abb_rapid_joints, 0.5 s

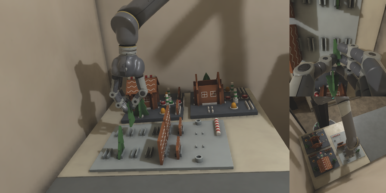R joints 4 58 -4 65 -12 58 -17, 793 -84 126, 13 -2 -99, 98 -12 13, 1, tips 0 -13 175, 30 7 177, 0 12 179, -30 7 177. Torso joints 884. Base. Camera 650 856 446, 9 -95 -30, -99 -5 -13
MoveAbsJ [4.4,58.1,-3.8,64.9,-11.7,57.9,-16.7], vmax, fine, tool0;
g_MoveTo 1.4;
Set_thumb [0.0,-12.9,175.0];
Set_index [30.3,7.2,176.8];
Set_middle [0.0,11.8,179.0];
Set_ring [-30.3,7.0,177.0];
Set_torso [883.7];
Set_base [0.0,0.0,0.0];

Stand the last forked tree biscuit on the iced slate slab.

MoveAbsJ [9.0,41.5,-3.0,88.2,-9.5,50.0,-20.0], vmax, fine, tool0;
g_MoveTo 0.0;
Set_thumb [0.0,-7.6,173.0];
Set_index [30.3,7.1,176.8];
Set_middle [0.0,3.8,175.9];
Set_ring [-30.3,6.6,177.0];
